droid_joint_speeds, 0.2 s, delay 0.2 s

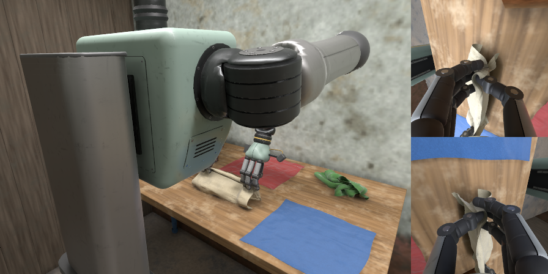R joints 100 9 -121 95 -62 30 -6, 406 -27 76, -38 0 -92, -92 -1 38, 0, tips 0 -1 141, 23 -2 143, 0 14 148, -23 3 145. L joints 100 31 -122 104 -70 23 -21, 408 182 76, -38 0 -92, 92 1 -38, 0, tips 0 2 140, 23 -2 143, 0 -14 147, -23 -5 145. Torso joints 788. Base. Camera -287 -435 520, 71 63 -32, 66 -75 -2

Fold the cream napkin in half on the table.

[-0.14, -0.25, -0.21, -0.62, -0.07, 0.47, -0.40, 1.00, 0.000, 0.000, 0.000, 0.000, 0.000, 0.000, 0.000, 0.000, 0.000, 0.000, 0.000, 0.000, -0.15, -0.32, -0.14, -0.64, -0.11, 0.41, -0.41, 1.00, 0.000, 0.000, 0.000, 0.000, 0.000, 0.000, 0.000, 0.000, 0.000, 0.000, 0.000, 0.000, 0.000, 0.000, 0.000, 0.00]
